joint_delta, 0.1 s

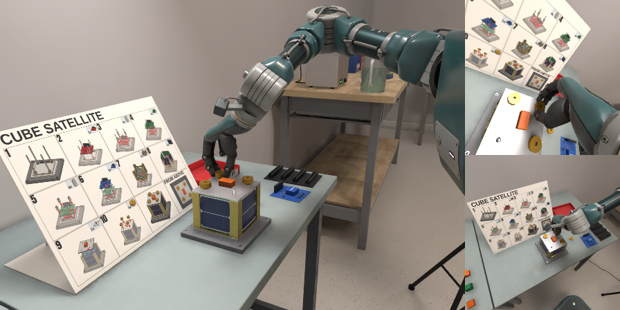R joints 109 43 -118 122 57 -80 110, 511 -134 123, 0 0 -100, 90 -44 0, 17, tips 16 31 124, 24 62 125, 6 63 125, -10 41 57, -21 40 52. Torso joints 630. Base. Camera 269 620 420, 26 -91 -31, -96 -27 -1

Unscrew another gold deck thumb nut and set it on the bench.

R524581471519469677250485t500511497i499494498m500494498r499501499l500501499 T498 B500500500
